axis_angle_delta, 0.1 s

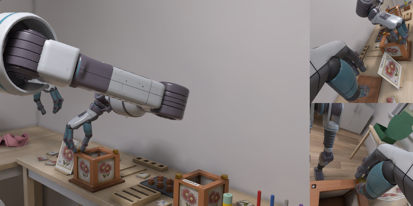R 460 -11 151, -4 3 -100, -68 73 5, 11, tips 21 42 153, 35 72 154, 8 77 154. L 569 255 266, 7 -16 -99, -41 89 -17, 36, tips 22 -30 153, 34 -87 155, 9 -86 154. Base. Camera -804 -1088 652, 86 48 -18, 49 -87 2

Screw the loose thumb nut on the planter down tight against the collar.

right position: -0.1 0.0 0.0; rotation: 0.05 -0.01 -1.00 10.0; gripper: 0.0; thumb: 0.5 2.9 -1.2; index: -0.4 -1.3 -0.5; middle: 0.0 -1.6 -0.7
left position: 0.0 0.0 0.0; gripper: 3.6; thumb: 0.0 0.0 0.0; index: 0.0 0.1 0.0; middle: 0.0 0.0 0.0
